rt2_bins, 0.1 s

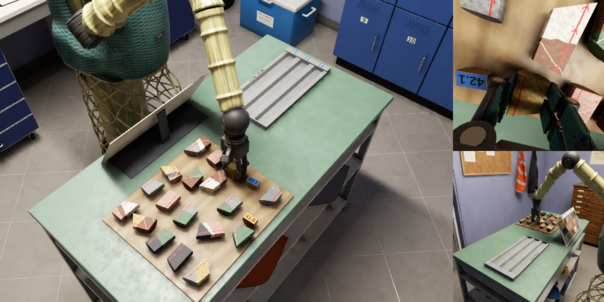R 761 -321 51, 0 0 -100, -99 16 0, 47. Base. Camera 1223 -1081 1210, -35 54 -77, 84 54 0

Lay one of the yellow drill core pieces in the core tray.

0 128 128 139 128 128 128 165 128 128 128
